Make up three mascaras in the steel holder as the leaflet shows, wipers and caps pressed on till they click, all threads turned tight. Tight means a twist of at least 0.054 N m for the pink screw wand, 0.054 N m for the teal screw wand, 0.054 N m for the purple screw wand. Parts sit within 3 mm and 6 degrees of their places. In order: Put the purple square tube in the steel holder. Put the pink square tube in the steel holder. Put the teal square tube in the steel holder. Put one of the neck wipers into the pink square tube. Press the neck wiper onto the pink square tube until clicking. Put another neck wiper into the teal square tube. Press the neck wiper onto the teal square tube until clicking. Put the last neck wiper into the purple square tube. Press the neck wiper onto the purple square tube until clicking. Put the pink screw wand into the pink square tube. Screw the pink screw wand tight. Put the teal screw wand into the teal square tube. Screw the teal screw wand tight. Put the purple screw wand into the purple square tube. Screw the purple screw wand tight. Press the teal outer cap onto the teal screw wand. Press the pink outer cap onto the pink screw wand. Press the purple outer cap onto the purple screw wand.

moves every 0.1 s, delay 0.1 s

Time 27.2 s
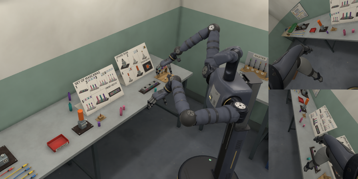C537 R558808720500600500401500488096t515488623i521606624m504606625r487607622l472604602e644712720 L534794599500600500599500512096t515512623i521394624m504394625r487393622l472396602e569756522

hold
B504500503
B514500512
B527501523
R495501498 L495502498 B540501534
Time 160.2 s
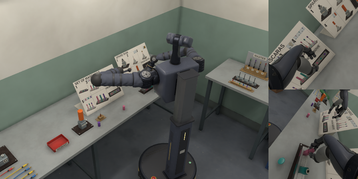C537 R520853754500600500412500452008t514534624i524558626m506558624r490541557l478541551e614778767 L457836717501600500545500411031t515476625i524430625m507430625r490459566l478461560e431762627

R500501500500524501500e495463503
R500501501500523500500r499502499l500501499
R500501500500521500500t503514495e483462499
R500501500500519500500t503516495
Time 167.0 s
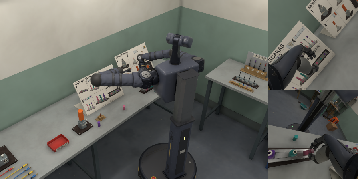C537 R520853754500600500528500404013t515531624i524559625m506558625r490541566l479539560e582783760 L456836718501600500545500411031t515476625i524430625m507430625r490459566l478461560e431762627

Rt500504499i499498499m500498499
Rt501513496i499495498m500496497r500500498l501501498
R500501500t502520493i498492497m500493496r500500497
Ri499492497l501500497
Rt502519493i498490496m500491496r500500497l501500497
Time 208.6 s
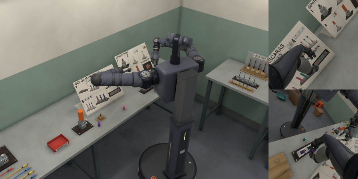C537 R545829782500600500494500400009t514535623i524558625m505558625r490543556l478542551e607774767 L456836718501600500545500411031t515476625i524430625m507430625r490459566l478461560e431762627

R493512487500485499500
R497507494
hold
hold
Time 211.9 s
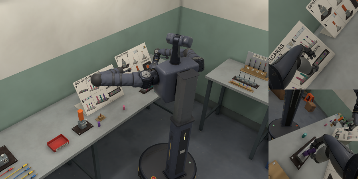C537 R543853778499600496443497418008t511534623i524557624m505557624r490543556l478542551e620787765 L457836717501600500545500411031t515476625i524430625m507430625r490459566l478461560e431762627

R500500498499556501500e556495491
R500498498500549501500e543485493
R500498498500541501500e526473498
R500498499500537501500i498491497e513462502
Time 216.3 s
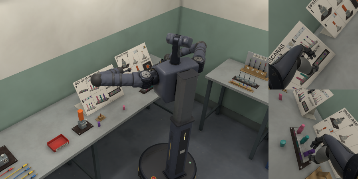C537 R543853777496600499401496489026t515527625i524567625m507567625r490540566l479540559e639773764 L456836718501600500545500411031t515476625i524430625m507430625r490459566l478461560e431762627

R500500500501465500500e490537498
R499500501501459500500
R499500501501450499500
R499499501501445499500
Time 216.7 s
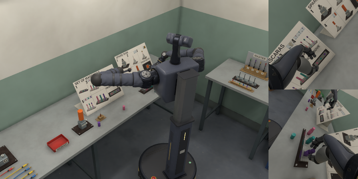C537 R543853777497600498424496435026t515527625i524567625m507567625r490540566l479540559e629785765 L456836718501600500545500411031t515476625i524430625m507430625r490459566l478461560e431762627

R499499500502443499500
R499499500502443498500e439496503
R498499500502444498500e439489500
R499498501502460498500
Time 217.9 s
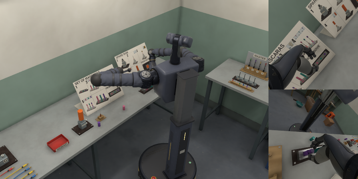C537 R543853777501600499512499401026t515527625i524567625m507567625r490540566l479540559e600784765 L456836717501600500545500411031t515476625i524430625m507430625r490459566l478461560e431762627

hold
hold
Rt500503500i500499500m500498500
Rt500506500i500496500m500495500
Rm500495500
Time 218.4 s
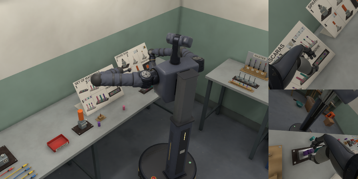C537 R543853778501600499512499401022t515529625i524566625m507565625r490540566l479540559e600784765 L456836717501600500545500411031t515476625i524430625m507430625r490459566l478461560e431762627

R500501500t500506500i500496500m500495500
Rt500505500i500496500m500495500
R500500499t500505500i500496500m500495500
Rt500502499i500499500m500497500
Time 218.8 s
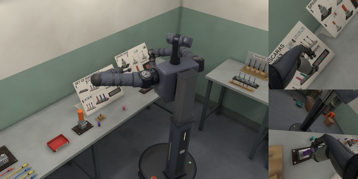C537 R543853778501600499512499401012t515534625i524562625m507560626r490540566l479540559e600784765 L456836718501600500545500411031t515476625i524430625m507430625r490459566l478461560e431762627

Rt501509497i499498499m500497498r500500499
Rt502516494i499494498m499495497r500500497l500500497
Rm499494497
Rt501513496r500500497
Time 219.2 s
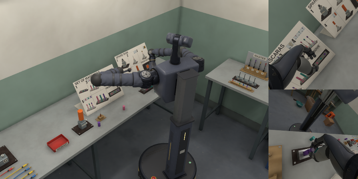C537 R543853777501600499512499401009t515536624i524562625m506559625r490540564l479540558e600784765 L456836718501600500545500411031t515476625i524430625m507430625r490459566l478461560e431762627

R500500500i499492498r500500497l501501498
Rr500500497l501501498
R500501500i498492497r500500497l501501498
Rr500500497l500500498
R500501500500516500500t501513496l500500498
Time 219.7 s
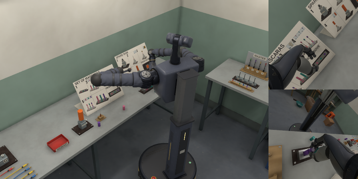C537 R543853777501600499512499401008t515536624i524561625m506558625r490540560l479541554e600784765 L456836718501600500545500411031t515476625i524430625m507430625r490459566l478461560e431762627

R501501500500538500500r500501498l500500498e536501504
R502501500500552500500t502515495i499491498l500501498
R502501500500556500500t502517494i499491497m500494497r500501498e557498500
R502501500500557501500r499501499
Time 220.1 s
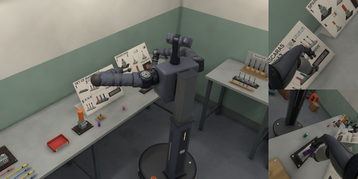C537 R543853777501600499458500409008t514536624i524561625m506558625r491541558l479541552e612784766 L456836718501600500545500411031t515476625i524430625m507430625r490459566l478461560e431762627

R501501500500557501500i498491497r499501499
R500501499500551501500r499501499e542487494
R500501499500542501500t503517494r500502499
R501501499500536500500e518478498
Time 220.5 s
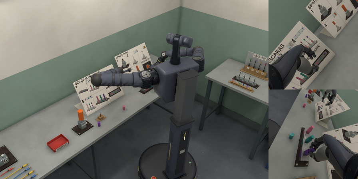C537 R543854778500600499404500471008t514537624i524561625m506558625r490542556l478542551e635779764 L457836717501600500545500411031t515476625i524430625m507430625r490459566l478461560e431762627

R500501499500533500500
R500501500500529501500
R500501499500525501500e498480502
R500501499500524500500
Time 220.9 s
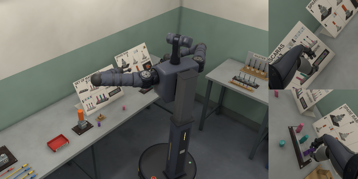C537 R543854778499600499400499509008t514537624i524561625m506558625r490543556l478542551e638773764 L456836717501600500545500411031t515476625i524430625m507430625r490459566l478461560e431762627

R500501499499524499500
R500501499499528499500
R500501499500534500500
R499501500500539500500
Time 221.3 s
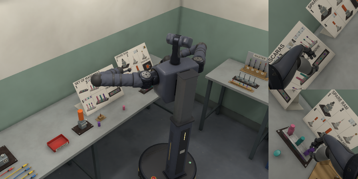C537 R543854777499600499414500552008t514537624i524561625m506558625r490543556l478542551e639775764 L456836718501600500545500411031t515476625i524430625m507430625r490459566l478461560e431763627

R499501500500546500500e482522502
R499501500500553499500t504517494i498490497
R499501500500556499500
R499501500500557498500e452522504
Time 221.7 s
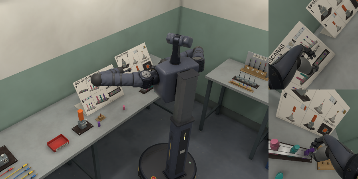C537 R543854777498600499470500595008t515537624i524561625m506558624r490543556l478542551e629784765 L456836717501600500545500411031t515476625i524430625m507430625r490459566l478461560e431762627

R499501500500558498500
R499501500500556498500e449521497
R500501500500538498500
R500501500500517498500
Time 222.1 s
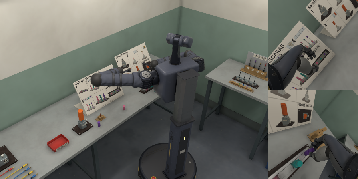C537 R542854777499600500541500591008t515536624i524561625m506558624r490543556l478542551e611792764 L456836717501600500545500411031t515476625i524430625m507430625r490459566l478461560e431762627

hold
hold
hold
R500500500t503515495i498491497m500495499
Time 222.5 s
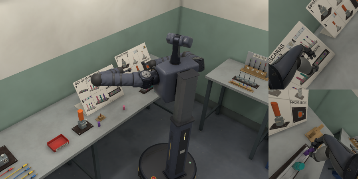C537 R543854777500600500544500590008t515536624i524561625m506558624r490543556l478542551e610792764 L457836717501600500545500411031t515476625i524430625m507430625r490459566l478461560e431762627

Rt501506498i499496499m500498499
Rt500499500i500501500m500501500
R500500500500496500500t500498500i500502500m500502500
R500500500500477501500t500497500i500503500m500503500
R501501500499456501500t500496500i500504500m500504500e537483504
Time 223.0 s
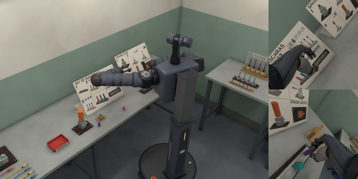C537 R542854777500600500543500590011t514535624i524562625m506559625r490543556l478542551e610792764 L456836718501600500545500411031t515476625i524430625m507430625r490459566l478461560e431762627

R502500499499446501500t500492500i500506500m500508500r500498503l500499501
R502499499500444500500i500503500r500497504l500498505e548479499
R502499499500443501500m501504500r500499505l500499504
R501499500499444501500t501499500r500499503l500499503e541479494
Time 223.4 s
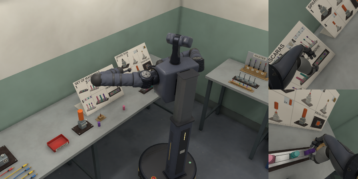C537 R543854777500600499473501596024t514528624i524568625m506566625r490541558l478540553e627785765 L457836718501600500545500411031t515476625i524430625m507430625r490459566l478461560e431762627

R501500500499450501500r500500502l500500502e527476496
R501499500500457501500r500500502e511471500
R501499500500462501500r500500502l501500502
R500499501499468501500r500500502
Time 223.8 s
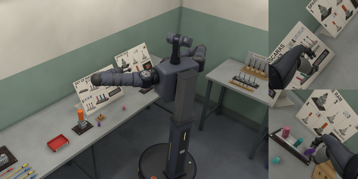C537 R543854777501600499415501553026t515527624i524567625m507567625r490541562l478540556e638774764 L457836718501600500545500411031t515476625i524430625m507430625r490459566l478461560e431762627

R499499502499475501500r500500502l500500502
R500499502500478501500r500500502l500500502
R500499502500478501500r500500502e500505500
R500499501500477500500e505522498
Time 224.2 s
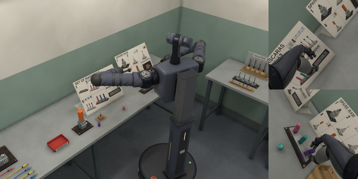C537 R543854777500600499401500515026t515527624i524567625m507567625r490541564l478540559e636766765 L456836718501600500545500411031t515476625i524430625m507430625r490459566l478461560e431762627

R500501500500472500500e503536497
R500500500500466500500e497538497
R501500500500463501500e489537498
R500500500500456501500
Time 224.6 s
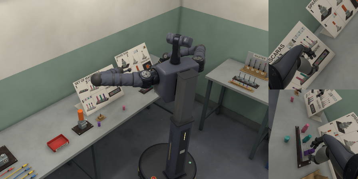C537 R543853777501600499405500469026t515527624i524567625m507567625r490541566l478540559e635782764 L457836718501600500545500411031t515476625i524430625m507430625r490459566l478461560e431762627

R500500500500448500500
R498499501500444500500
R498500501500443500500e440501505
R498500500500443500500
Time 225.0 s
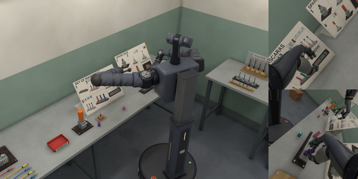C537 R543853778500600499443499418026t515527624i524567625m507567625r490541566l478540559e621787765 L456836718501600500545500411031t515476625i524430625m507430625r490459566l478461560e431762627

R499499500501446500500e445491499
R500499501501464499500
R501499502501485498500
hold
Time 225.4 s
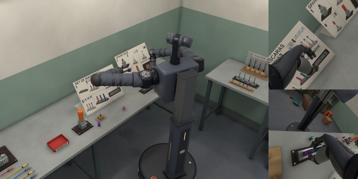C537 R543853777499600498511498401026t515527624i524567625m507567625r490541566l478540559e601785765 L456836717501600500545500411031t515476625i524430625m507430625r490459566l478461560e431762627

hold
R500500500501500500500
hold
Rt500505500i500495500m500496500
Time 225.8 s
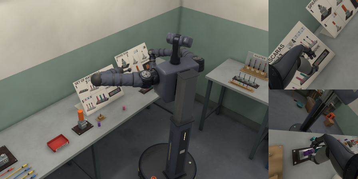C537 R543853778500600499513499401026t515527624i524567625m507567625r490541566l478540559e600784765 L456836718501600500545500411031t515476625i524430625m507430625r490459566l478461560e431762627

hold
Rt500505500i500495500m500496500
R500501500t500504500i500494500m500496500
R500501500t500504500i500495500m500496500
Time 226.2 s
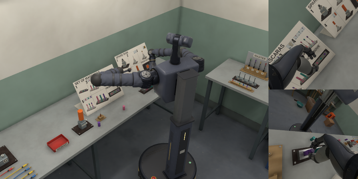C537 R543853778501600499513499401017t515531624i524563625m507564625r490541566l478540559e600784765 L456836718501600500545500411031t515476625i524430625m507430625r490459566l478461560e431762627

Rt500504500i500494500m500496500
Rt500499500i500499500m500496501
Rt500504499i499497499m500499500
Rt501513496i498494498m499496498r500500498l501500498
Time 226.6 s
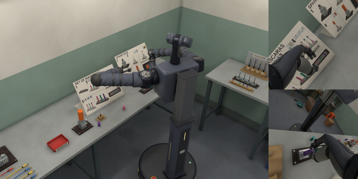C537 R543853778501600499513499401012t515532625i524559626m507560626r490541566l478540559e600785765 L456836717501600500545500411031t515476625i524430625m507430625r490459566l478461560e431762627

Rt502522492i498490496m499493495r500500497
Rt502522492i498489496m499491496l501500497
Rt502521492i498488495m500490495r500500497
R500501500r500500497l500500498
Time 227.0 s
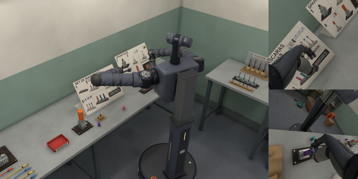C537 R543854778501600499513499401009t515535624i524558626m506559625r490540563l479540557e600785765 L456836718501600500545500411031t515476625i524430625m507430625r490459566l478461560e431762627

Rm500491496l500500498
R500501500500510500500t503521492i497489496r500500497l500500498
R501501500500532500500t503515495i498492498m499494498l500501498e531502503
R502501499500549501500t503516495r500501497l500501498
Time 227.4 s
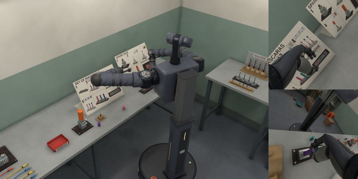C537 R543854778501600499508499400008t514535624i524557625m507559625r490540560l479540555e601785765 L456836717501600500545500411031t515476625i524430625m507430625r490459566l478461560e431762627

R502501499500556501500t503518494i498490497m499492497l500501498e560501500
R502502499500557501500t503520493i497489496m500491496l500501498
R501502499499557501500t504521492i497488495r499501498e556496493
R500501499499554501500m500491496l500501499
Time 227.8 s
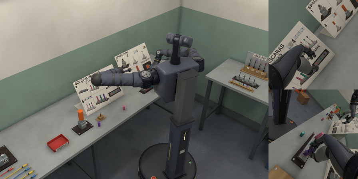C537 R543854777500600500437500422008t514535624i524558626m506559625r490541557l478541552e623785765 L457836718501600500545500411031t515476625i524430625m507430625r490459566l478461560e431762627

R499501499500546501500r499501499e532478496
R499501499500538501500e516464501
R500501500500534501500e502458504
R500501500500528501500
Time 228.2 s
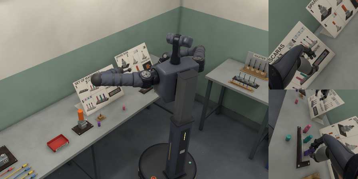C537 R543854777499600500401499486008t514535624i524557626m506559625r490542556l478542551e636772765 L457836717501600500545500411031t515476625i524430625m507430625r490459566l478461560e431762627

R500501499500523501500e497480502
R500501499499521500500
R500501499499520500500
R500501499500521500500
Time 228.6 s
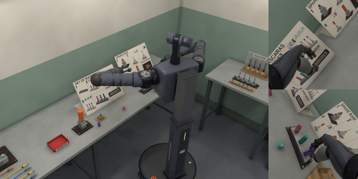C537 R543854777498600500401498516008t514535624i524557626m506559625r490542556l478542551e636766765 L456836717501600500545500411031t515476625i524430625m507430625r490459566l478461560e431762627

R500502499500527499500
R500502500500536499500
R499501501500542500500e495528499
R499501501500549500500
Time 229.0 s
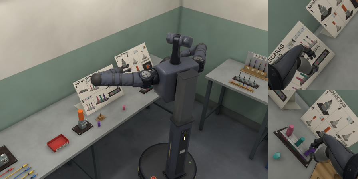C537 R543854777499600500415499553008t514535624i524557626m506559625r490542556l478542551e639775764 L457836717501600500545500411031t515476625i524430625m507430625r490459566l478461560e431762627

R499501501500554500500t506520493r500501500e467522505
R499501501500557500500
R499501501500558499500e450522503
R500500500499558498500
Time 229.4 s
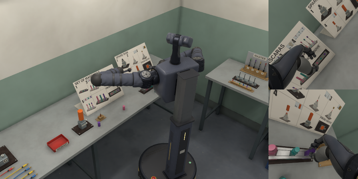C537 R542854777498600501474499596008t514535624i524555625m506560625r490543556l478542551e628784765 L456836717501600500545500411031t515476625i524430625m507430625r490459566l478461560e431762627

R500500500499554498500t507521492i498493497m499489495e453519497
R501500500500535498500
Rt505521492m499486494
Rt500517493i500497499m500485493
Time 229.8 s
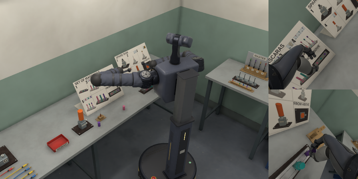C537 R542854777499600501542499591002t519539623i522551623m506561625r490543556l478542551e610791764 L456836718501600500545500411031t515476625i524430625m507430625r490459566l478461560e431762627

Rt497514494i499495498m500490496
R501499499500500500500
Rm499490496
Rt497515494
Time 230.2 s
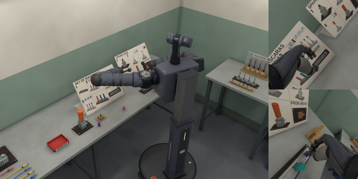C537 R542854778500600502544498590000t521541623i523552624m507560625r490543556l478542551e609792764 L456836718501600500545500411031t515476625i524430625m507430625r490459566l478461560e431762627

hold
R501500500500500500500
hold
Ri499493498
hold
Rm499489495
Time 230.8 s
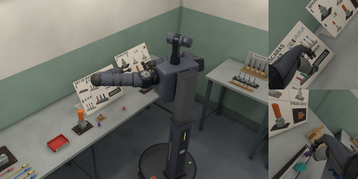C537 R542854778499600503544498590000t520541623i523551624m507559625r490543556l478542551e609792764 L456836718501600500545500411031t515476625i524430625m507430625r490459566l478461560e431762627

R501499498t497511494i499497498m499492496
R502499497498500500500t496498499i501508501m499501499r500498503l501498503
R503499497t495484501i502516501m500509500r500499505l501498506
R503499498499500499500t495481502i502518502m500511500r500498508l501498507
Rt494480502i500514501m500511501
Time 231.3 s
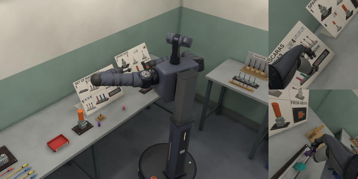C537 R542854777500600501544499590021t516530624i525565625m506567625r490541561l479540556e610792764 L456836718501600500545500411031t515476625i524430625m507430625r490459566l478461560e431762627

Rt498491500m500505500r500499505l500499503
Rt499498500i499502500m500501500r500500502
Rt501502500
hold
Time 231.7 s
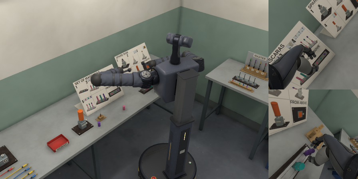C537 R543854777500600501544499590036t514521624i524572626m506572625r490540566l479539559e610792764 L456836718501600500545500411031t515476625i524430625m507430625r490459566l478461560e431762627

R500499500
R500489499500498500500
R500475499500494500500
R501471487500486500500
R503478467499476500500e516484504
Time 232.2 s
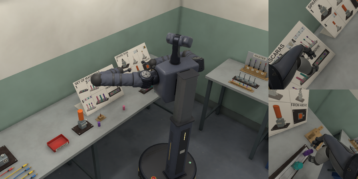C537 R542847777500600501539499592034t515523624i524571626m506571625r490540566l479539559e612788765 L456836718501600500545500411031t515476625i524430625m507430625r490459566l478461560e431762627

R504491452499470500500
R504502447499468500500
R503517451499469500500
R502532462499470500500e511509497
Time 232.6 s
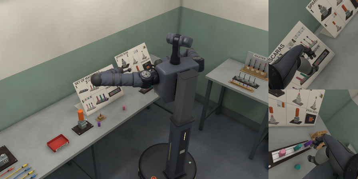C537 R544845757500600500496500600034t515523624i524571626m506571625r490540566l479539559e618787765 L456836717501600500545500411031t515476625i524430625m507430625r490459566l478461560e431762627

R502538475499475500500
R501535487499483500500
R501524495499492500500
hold
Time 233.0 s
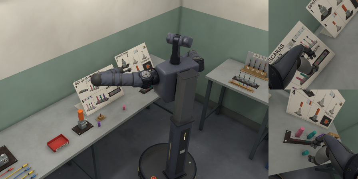C537 R545858748500600500466501594034t515523624i524571626m506571625r490540566l479539559e621791764 L456836718501600500545500411031t515476625i524430625m507430625r490459566l478461560e431762627

R500502500500499500500
hold
hold
R499502501
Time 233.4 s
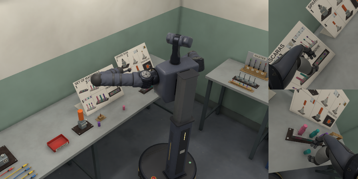C537 R545861747500600499463501593034t515523624i524571626m506571625r490540566l479539559e622792764 L456836718501600500545500411031t515476625i524430625m507430625r490459566l478461560e431762627

R498507502501500501500
R498515502
R499521501e496509497
R500519501
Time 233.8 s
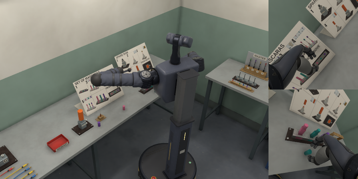C537 R544864748500600500463500593034t515523624i524571626m506571625r490540566l479539559e622794763 L456836718501600500545500411031t515476625i524430625m507430625r490459566l478461560e431762627

R500511500
R501504500
hold
hold
